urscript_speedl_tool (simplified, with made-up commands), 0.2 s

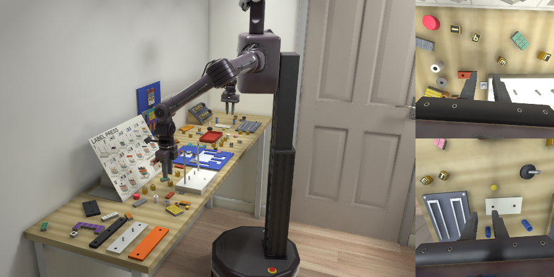R 148 654 2327, 0 100 0, -93 0 37, 25. L -169 682 1454, 1 100 4, 43 -4 90, 28. Base. Camera 766, 0 34 94, 100 -1 0

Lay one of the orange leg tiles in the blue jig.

right: speedl(in_tool([0.000, 0.000, 0.000, 0.00, 0.00, 0.00]), a=5)
right: rq_move(196)
left: speedl(in_tool([-0.169, -0.165, 0.006, 0.01, -0.18, 0.03]), a=5)
left: rq_move(188)
set_base([0.000, 0.000, 0.00])
